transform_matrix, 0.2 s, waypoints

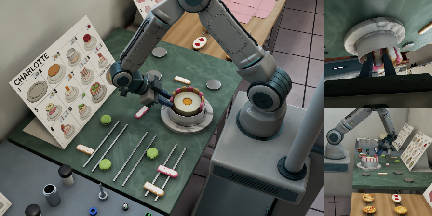R 390 36 88, -61 -40 -69, 38 -91 19, 22. Base. Camera 40 898 1065, 27 -62 -74, -92 -39 -1
matrix: 0.698 0.380 -0.607 0.390 0.148 -0.906 -0.397 0.036 -0.700 0.187 -0.689 0.088; gripper: 0.022
base: 0.000 0.000 0.000

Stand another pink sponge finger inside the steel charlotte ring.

matrix: 0.700 0.378 -0.606 0.389 0.148 -0.907 -0.395 0.035 -0.699 0.187 -0.691 0.080
